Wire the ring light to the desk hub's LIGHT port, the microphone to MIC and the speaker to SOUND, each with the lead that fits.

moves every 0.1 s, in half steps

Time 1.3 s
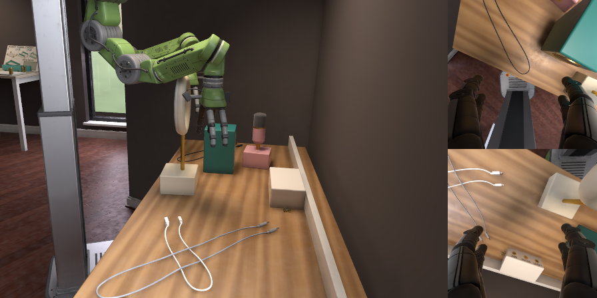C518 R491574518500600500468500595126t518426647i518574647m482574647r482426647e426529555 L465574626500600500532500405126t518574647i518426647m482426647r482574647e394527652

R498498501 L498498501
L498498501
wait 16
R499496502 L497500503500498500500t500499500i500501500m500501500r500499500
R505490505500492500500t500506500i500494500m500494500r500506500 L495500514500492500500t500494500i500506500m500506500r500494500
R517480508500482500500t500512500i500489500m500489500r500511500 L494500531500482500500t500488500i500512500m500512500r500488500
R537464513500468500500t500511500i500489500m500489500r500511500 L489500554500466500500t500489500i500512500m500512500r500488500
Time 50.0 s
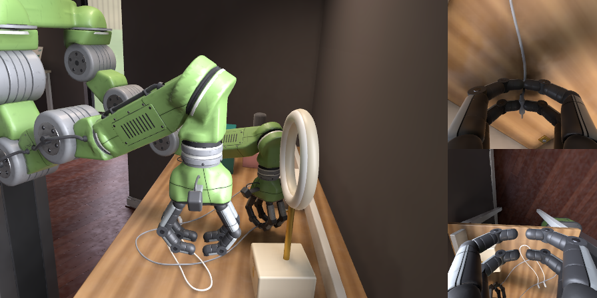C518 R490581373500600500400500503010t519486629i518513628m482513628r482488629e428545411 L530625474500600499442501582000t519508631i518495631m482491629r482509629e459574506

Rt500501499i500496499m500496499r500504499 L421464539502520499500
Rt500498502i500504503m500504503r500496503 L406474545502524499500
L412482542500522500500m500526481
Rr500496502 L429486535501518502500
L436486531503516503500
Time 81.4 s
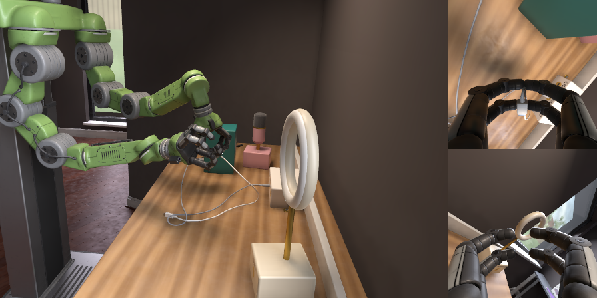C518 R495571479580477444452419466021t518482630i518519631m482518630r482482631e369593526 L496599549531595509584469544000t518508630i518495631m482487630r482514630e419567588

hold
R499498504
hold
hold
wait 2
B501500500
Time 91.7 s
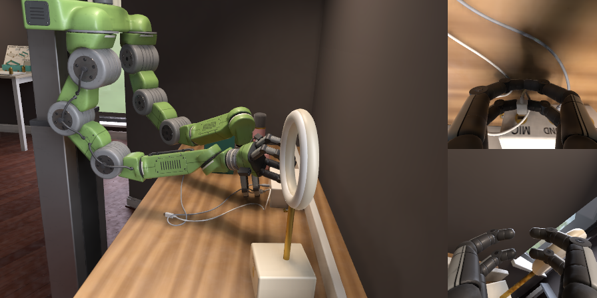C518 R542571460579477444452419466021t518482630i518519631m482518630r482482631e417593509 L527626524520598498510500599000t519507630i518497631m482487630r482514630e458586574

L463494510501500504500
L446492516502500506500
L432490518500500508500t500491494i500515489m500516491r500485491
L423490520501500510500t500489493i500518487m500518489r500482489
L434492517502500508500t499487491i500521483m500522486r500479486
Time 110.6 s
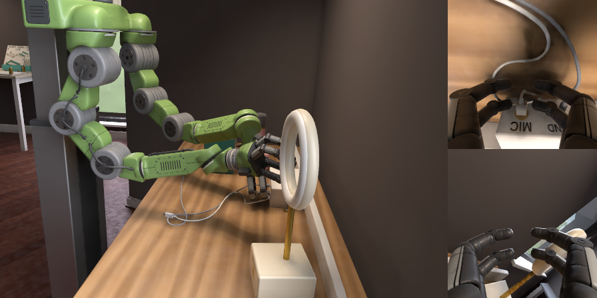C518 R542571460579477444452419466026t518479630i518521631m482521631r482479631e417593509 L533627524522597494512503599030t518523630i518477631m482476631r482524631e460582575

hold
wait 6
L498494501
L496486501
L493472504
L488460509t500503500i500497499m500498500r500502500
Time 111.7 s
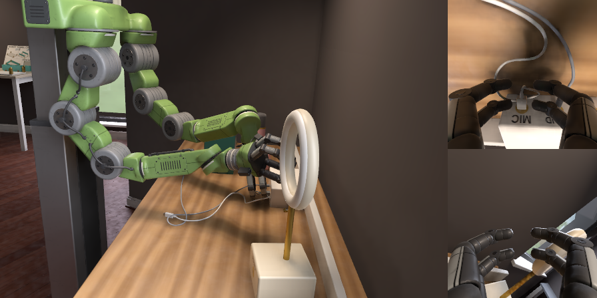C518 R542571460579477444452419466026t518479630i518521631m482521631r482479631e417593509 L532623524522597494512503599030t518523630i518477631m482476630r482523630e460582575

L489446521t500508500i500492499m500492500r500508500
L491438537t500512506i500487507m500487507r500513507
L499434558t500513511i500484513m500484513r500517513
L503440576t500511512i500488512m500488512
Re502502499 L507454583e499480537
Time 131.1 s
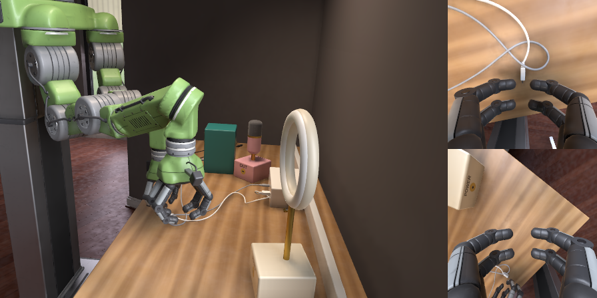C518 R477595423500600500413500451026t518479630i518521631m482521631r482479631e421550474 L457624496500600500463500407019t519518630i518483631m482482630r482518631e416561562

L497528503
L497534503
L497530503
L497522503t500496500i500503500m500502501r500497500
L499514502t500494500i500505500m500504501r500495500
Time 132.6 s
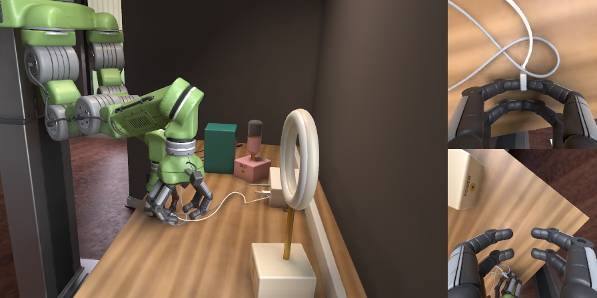C518 R477595423500600500413500451026t518479630i518521631m482521631r482479631e421550474 L456633496500600500463500407004t519511629i518491629m482494629r482506629e416565562

Lt500482487i500526479m500525479r500475479
Lt500482488i500527480
Li500527479m500524481
hold
L493498504501500502500t499482487
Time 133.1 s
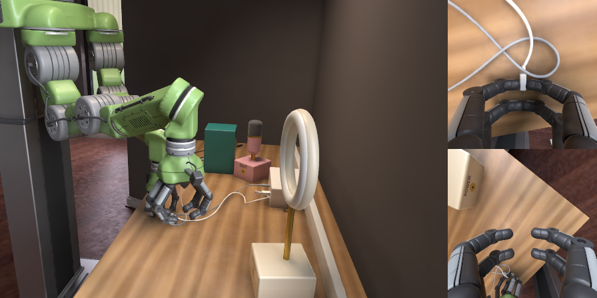C518 R477595424500600500413500451026t518479630i518521631m482521631r482479631e421550474 L456633496500600500463500407003t519510630i518491630m482495628r482505629e416565562

L484496508501500504500
L476492519504502507500
R499496504 L473486530505508511500
R504490514500502500500 L475482546508516514500
R509482527 L481478561510522514500e498494523
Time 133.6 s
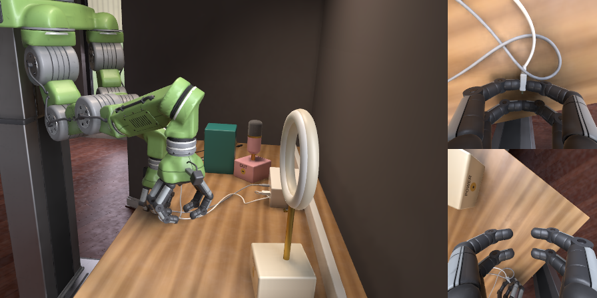C518 R478594424500600500412500452026t518479630i518521631m482521631r482479631e422549475 L451630502492600504457501410003t517510630i518490630m482495628r482505629e415564566

R518468547502504499500e503494505 L500474570509530510500e501498529
R525456566502506499500 L521470573507538504500
R534446584502508501500 L546466564508546492500
R539438593504510501500 L567460557509548479500e501490518
R542440597504510501500e513476517 L585456548510548466500e498496517
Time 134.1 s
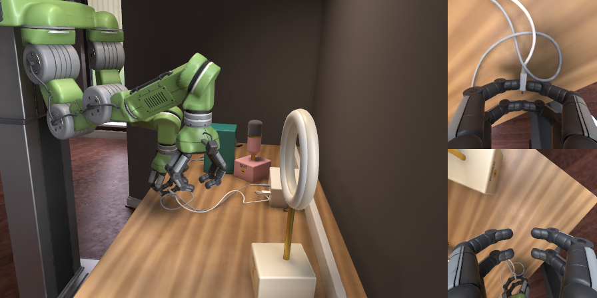C518 R486582443500600502410501457026t518479630i518521631m482521631r482479631e425543482 L459622520499599513428508431003t517510630i518490630m482495628r482505629e414563574

R543446600504508501500 L600456542512548458500
R546458604503508503500 L607458538516542450500
R546470606503510503500 L611462537518534444500
R547484610504510501500 L612466535519530439500
R548494612504508501500 L610466533519526437500
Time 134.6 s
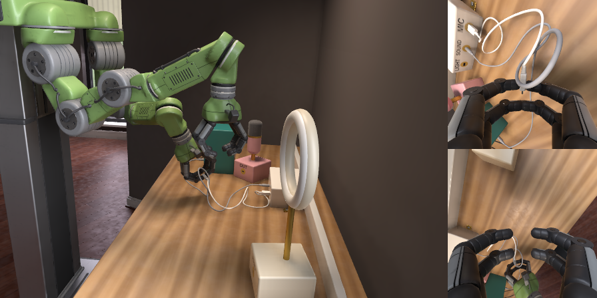C518 R499573471498600504406500465026t518479630i518521631m482521631r482479631e432535494 L489612530548586519422551464003t517510630i518490630m482495628r482505629e412565579

R548502612504508501500 L604466533520520435500
R548508612504510499500 L595466533519516431500
R547520610504510499500 L582464530516512426500
R545528608504508499500e538524542 L570462529513508424500e490536515
R544536606504508501500 L559464526512506429500
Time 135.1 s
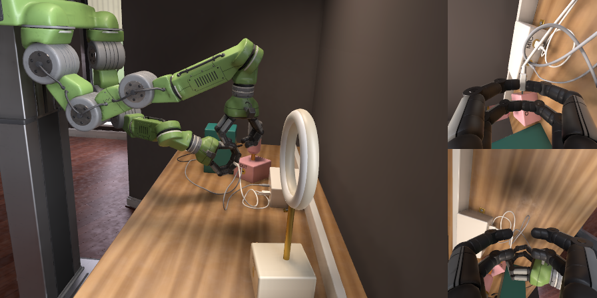C518 R512577501497600507404499473026t518479630i518521631m482521631r482479631e441538506 L515602538590537521466592484003t517510630i518490630m482495628r482505629e409575585

R543540602502510499500 L545470521508506436500
R538540591502508499500e531516539 L530480513506506453500e505548505
R533534578504506499500 L519486508505504470500
R523524556503506497500 L507490504502502483500
R513512534
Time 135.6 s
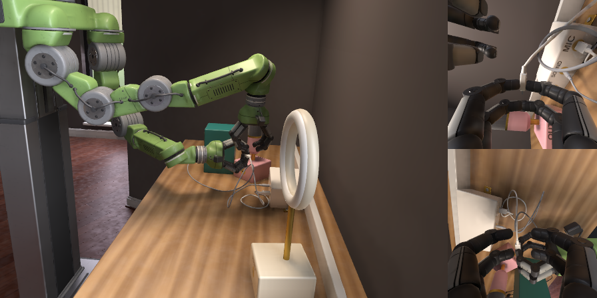C518 R523587524496599510402498480026t518479630i518521631m482521631r482479631e450543516 L523596542598502519500599489003t517510630i518490630m482495628r482505629e410584586

R504506515501502498500
hold
hold
hold
hold
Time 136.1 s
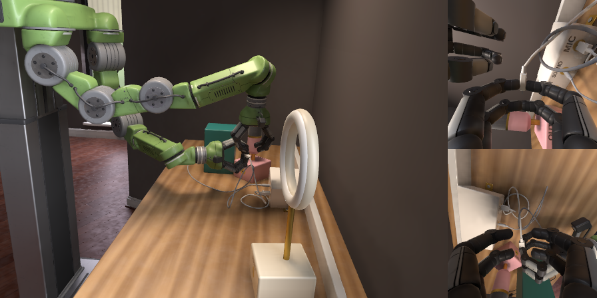C518 R524587526497599510402499481026t518479630i518521631m482521631r482479631e450544517 L523596542598501519501599490003t517510630i518490630m482495628r482505629e410584586

hold
R497498497
hold
hold
hold
hold
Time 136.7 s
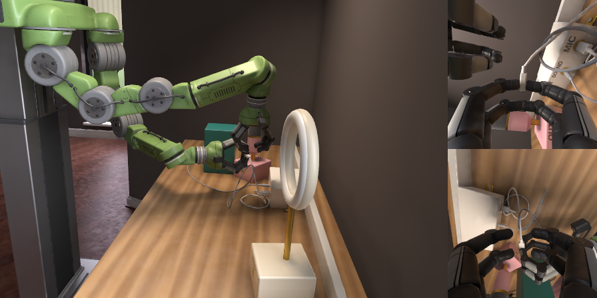C518 R524588525497599510402499481026t518479630i518521631m482521631r482479631e450544516 L523596542598501519501599490003t517510630i518490630m482495628r482505629e410584586

R496508507500498500500
R497518511500496500500
R496530518498494501500
R497538519t500504500i500497499m500497500r500503499
R496536518500496500500t500506500i500494499m500495500r500506499
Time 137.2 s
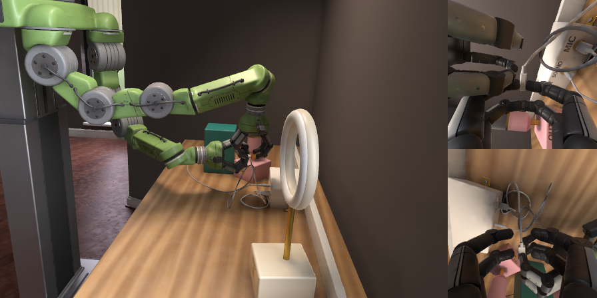C518 R523595529496599510403499478023t518481631i518520631m482520631r482480631e450548518 L523596542598501519501599490003t517510630i518490630m482495628r482505629e410584586

R497526511i500495500r500505500
R496514507i500495500m500495500r500505500
R497506503t500502500i500495500m500495500r500505500
Rt500502500i500495500m500495500r500505500
Rt500503500i500495500m500495500r500505500
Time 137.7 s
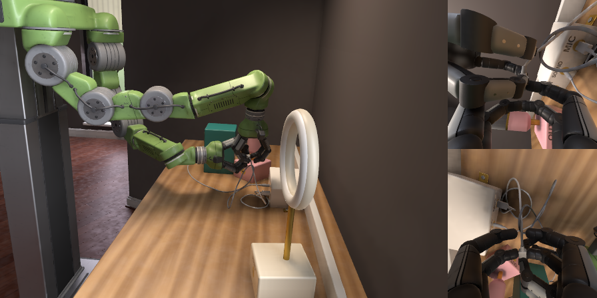C518 R523598530496599510403499477011t518486631i518513630m482514631r482486631e450551519 L523596542598501519501599490003t517510630i518490630m482495628r482505629e410584586

R496498501t500503500i500495500m500498500r500499500
Rt500504500i500495500m500500499
Rt500504500i500495500m500500499r500499499
Rt500504500i500496500
Rt500504500i500497500
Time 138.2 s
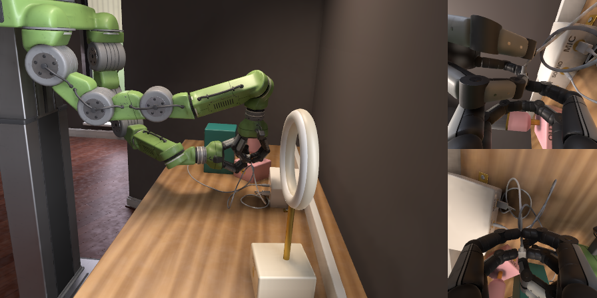C518 R523598530496599510403499477000t518492631i518506631m482513631r482485631e450551519 L523596542598501519501599490003t517510630i518490630m482495628r482505629e410584586

Rt500504500
Rt500504500i500496500
Rt500505499i500494499
Rt500505499
Rt500504496i500493495m500495497r500506497
Rt500512490i500482486m500483490r500517490
Rt500518484i500473476m500474482r500526482 Lt501485490i500523484m500520486r500480485
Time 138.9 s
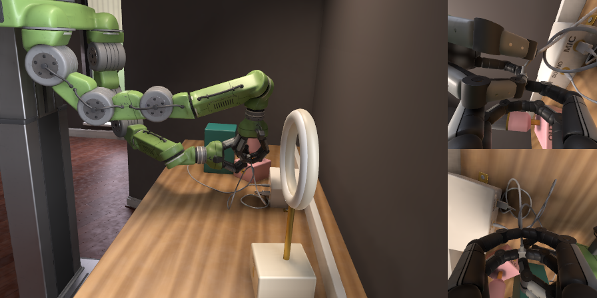C518 R523598530496599510403499477000t518494632i518505632m482511629r482487630e450551519 L523596541598501519501599490003t517510630i518490630m482495628r482505629e410584586

Rt500521482i500471473m500473480r500527480 Lt501495497i500509496m500508496r500492496
Lt500501500i500500501m500501500r500500501
Ri500472474 Lt500502500i500499500m500499500r500501500
Lt500502500i500498500m500498499r500501499
Lt500502500i500498500m500498499r500502499
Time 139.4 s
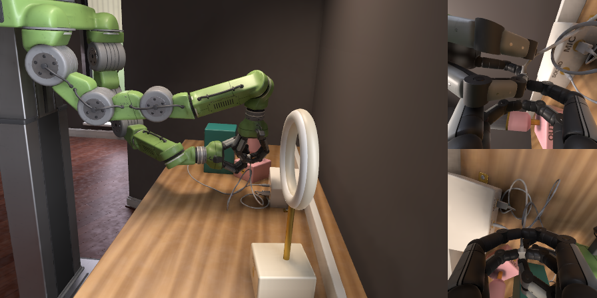C518 R523598530496599510403499477000t518494632i518504631m482511630r482487630e450551519 L523596542598501519501599489008t517513630i518489631m482493629r482507629e410584586

Lt500506500i500494500m500493500r500507500
Lt500507500i500492500m500491501r500510501
Lt501504500i500494499m500492501r500509501
Li500497500m500494501
hold
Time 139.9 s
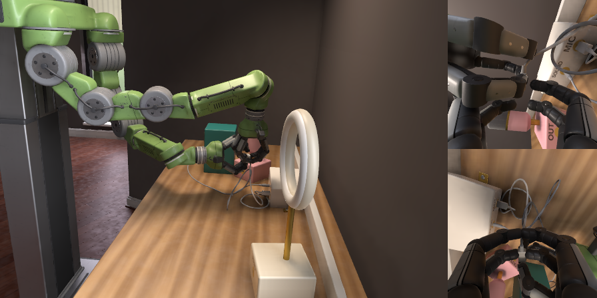C518 R523598530496599510403499477000t518494632i518504631m482511630r482487630e450551519 L523596542598501519501599490021t518518631i518482630m482483630r482517630e410584586

hold
Lr500501500
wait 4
L499498502
R498498501 L497498505
R500496494 L489498513
R500496484 L479500522
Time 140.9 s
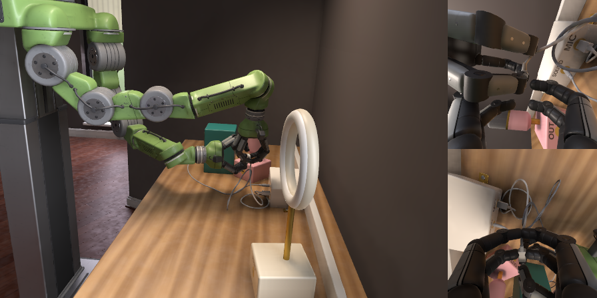C518 R524598529496599510403499477000t518494632i518504631m482511630r482487630e450550519 L522596543598501519501599489021t518518631i518481631m482482630r482518630e409584587

R489498468499504498500 L465500534
R477502452499510498500 L453496541496500501500t500503500i500498500m500497500r500503500
R456506435501518498500 L452486539485498506500t500508500i500492500m500491500r500509500
R437512426501524498500 L463470532473496513500t500513502i500487500m500486501r500514501
R420520422502530499500e424542464 L486450518458494519500t500515506i500483507m500483508r500517508e489488513
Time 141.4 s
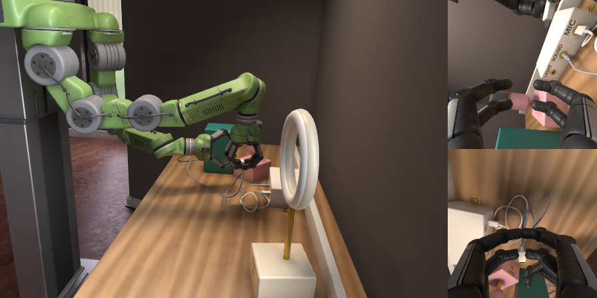C518 R515600515500599511401501489000t518494632i518504631m482511630r482487630e441558511 L512594552598508519496598479034t518526631i518475631m482475630r482525631e399584598

R408524427502534499500 L506434507447492526500t500515512i500484513m500483514r500514512
R409530452502536499500 L520424499440486530500t500510511i500488512r500511511
R417534483502536501500 L526420497436480533500
R439536526502536501500 L530418496437476535500e563422457
R465536565502536501500e455532526 L531420498439472535500t500501500r500501501e539450475
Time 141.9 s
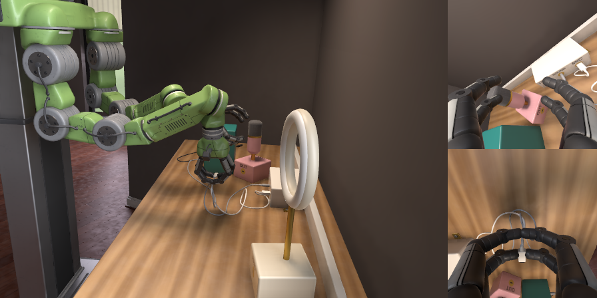C518 R494607506506599512403503522000t518494632i518504631m482511630r482487630e418572508 L517575552587545518480567429066t518540644i518458644m482458644r482542643e409572591

R496534594502534501500 L532424502441468536500e582414458
R518530609504534501500 L538428504444464539500e589394462
R534524615506534498500 L549436512449462536500t500501500
R541524615506534498500 L557454522455460534500
R543520615506534498500 L565470537459458533500
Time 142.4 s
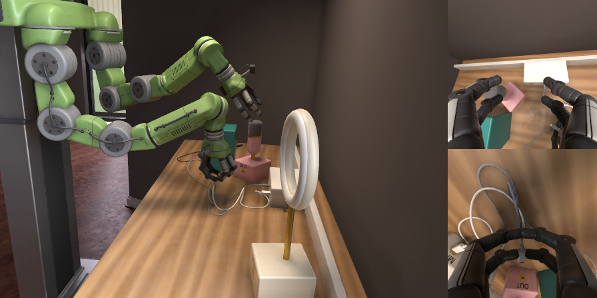C518 R498615531510599513413502550000t518494632i518504631m482511630r482487630e420579519 L527560553564575513493523403067t518542644i518458644m482458644r482542644e433547583

R542520611508532498500 L567488549463458532500
R540524597507526496500 L549510560465454532500
R535526578505520497500e515502519 L525528564469450533500e568466532
R527526555503512497500e510496514 L498546565472448536500e553488536
R522524536501506498500 L477552562475446538500e539494539
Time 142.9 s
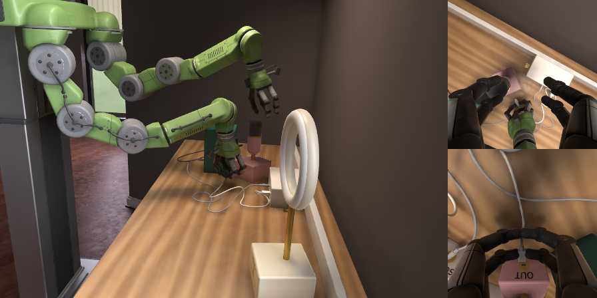C518 R509622557514598514428500569000t518494632i518504631m482511630r482487630e428579529 L539563567531595507534496406068t518542644i518458644m482458644r482542644e453533589

R515518519e512498507 L469550556482450536500e530498536
R509510510e507496502 L471542547488456532500e526504528
L478528533493468522500
L485518521497482513500
L492508508500492506500
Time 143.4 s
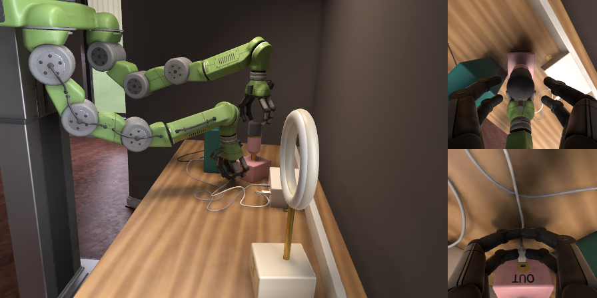C518 R512626561515598514429500571000t518494632i518504631m482511630r482487630e430578530 L532575580501600500570499428068t518542644i518458644m482458644r482542644e458533596

hold
L496498499500500500500
hold
hold
hold
hold
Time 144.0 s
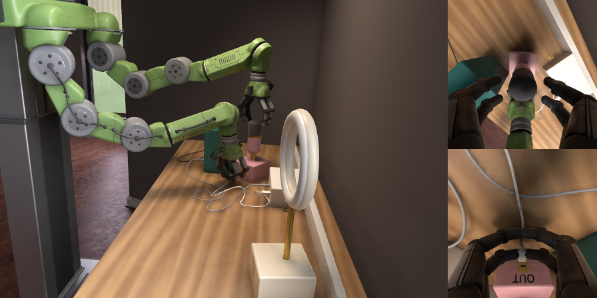C518 R512626561515598515429500571000t518494632i518504631m482511630r482487630e430578530 L532576580500600500571500429068t518542644i518458644m482458644r482542644e458533597

L498496499
L495496497
L495498497
hold
hold
L496506501
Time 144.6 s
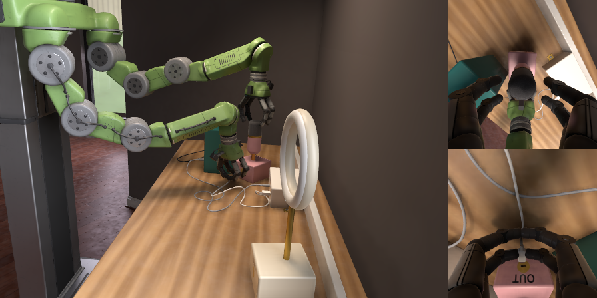C518 R512626561515598515429500571000t518494632i518504631m482511630r482487630e430578530 L531576580500600500571500429068t518542644i518458644m482458644r482542644e458533596

L496516501
L498530501
L498544499
L496550499
L496550499t500497497i500503496m500503496r500497496
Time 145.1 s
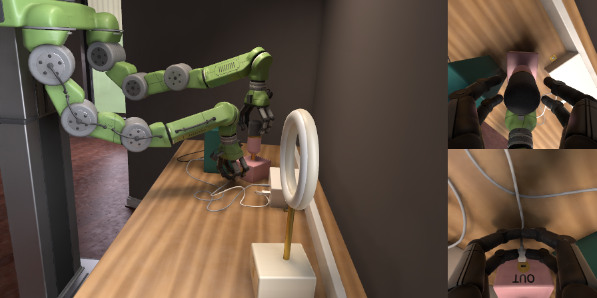C518 R512626561515598515429500571000t518494632i518504631m482511630r482487630e430578530 L531585580500600500571500429068t518542644i518458644m482458644r482542644e458540596

L496540501t500494493i500505493m500505493r500495493
L496528501r500495493
L498512501t500497494i500504493m500504493r500496493
Lt500498497i500504493m500504493r500495493
Lt500499498i500504493m500504493r500495494
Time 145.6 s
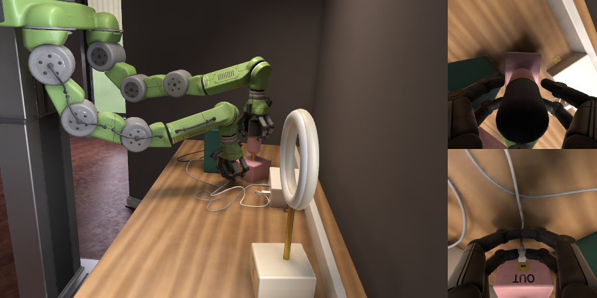C518 R512626561515598515429500571000t518494632i518504631m482511630r482487630e430578530 L532592580500600500571500429053t518535635i518466635m482465635r482534634e457545597

Lt500499498i500504496m500504496r500495497
Lt500498497i500505499m500505499r500496499
Lt500497496i500505500m500505500r500495500
Lt500496497i500505500m500505500r500495500
Lt500496499i500500499m500505500r500495500
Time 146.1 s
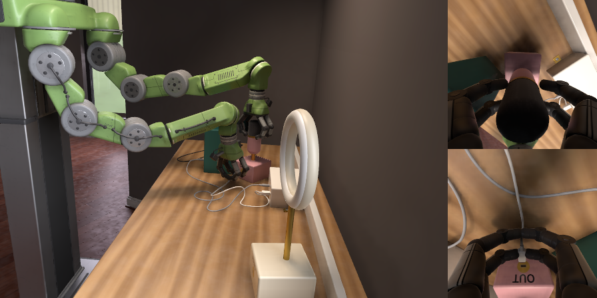C518 R512626561515598514429500571000t518494632i518504631m482511630r482487630e430578530 L531592580500600500571500429044t518531631i518471631m482473631r482527631e457545597

Lt500496500i500499500m500505500r500499500
Lm500500499
L498500499i500502500m500502499r500498499
Lt500491497i500514495m500514494r500486494
L496504501t500484493i500525488m500525487r500475487
L496508501t500484492i500525487m500525486r500476487
L496510501t500485493m500524488r500478489
